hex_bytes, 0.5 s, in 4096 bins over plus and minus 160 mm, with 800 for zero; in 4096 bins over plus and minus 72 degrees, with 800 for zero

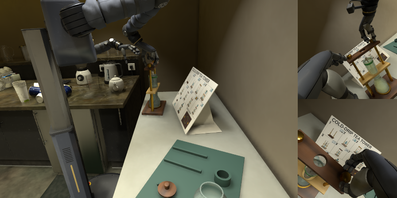R -7 201 1058, 0 100 0, 100 0 -6, 30, tips 15 24 124, 23 69 125, 6 69 125, -10 41 62, -22 40 56. L -139 192 1298, 39 83 -40, -74 54 39, 96, tips 15 12 123, 21 -106 124, 4 -106 125, -13 -107 122, -28 -104 102. Camera 1383, -3 37 93, 100 7 0

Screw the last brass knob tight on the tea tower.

7FB7EE7FF8097FE125AD18008008008008008008008008008017F48147FE7FC811800801800800800800000800800800800800800800800800800800800800800800
